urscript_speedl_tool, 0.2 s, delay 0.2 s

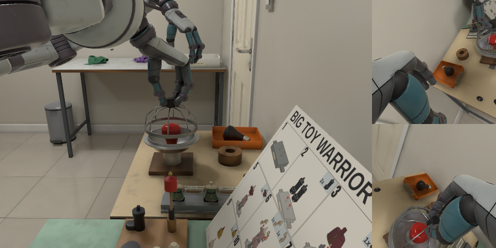R -45 216 790, 0 100 0, 89 0 45, 13, tips 22 40 153, 29 75 155, 6 73 155. L -13 155 1121, 1 100 0, -79 1 61, 67, tips 22 -14 153, 29 -102 154, 6 -102 155. Camera 416, 0 34 94, 100 1 0

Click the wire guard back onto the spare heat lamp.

speedl(in_tool([0.001, 0.000, 0.030, -0.02, -0.01, 0.00]), a=5) # right
rq_move(255) # right
set_thumb([0.000, 0.000, 0.000]) # right
set_index([0.000, 0.000, 0.000]) # right
set_middle([0.000, 0.000, 0.000]) # right
speedl(in_tool([0.000, 0.000, 0.000, 0.00, 0.00, 0.00]), a=5) # left
rq_move(111) # left
set_thumb([0.000, 0.000, 0.000]) # left
set_index([0.000, 0.000, 0.000]) # left
set_middle([0.000, 0.000, 0.000]) # left
